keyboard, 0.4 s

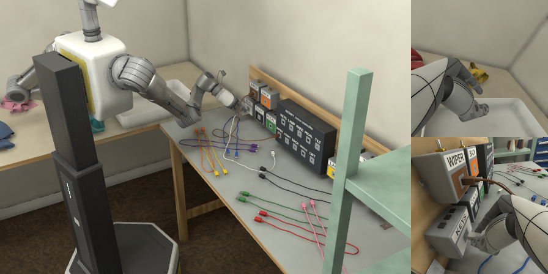R 142 1043 1982, 63 75 23, 37 -3 -93, 1, tips 16 38 134, 17 61 135, 7 49 68, -11 47 60. L -470 935 2183, 78 50 37, 43 0 -90, 12, tips 15 -30 134, 17 -71 136, 7 -47 80, -11 -44 71. Base. Camera 1916, -2 52 86, 100 4 0

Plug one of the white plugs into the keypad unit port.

R> d4 f1 w5 x1 thumb 0 0 1 index 0 0 1
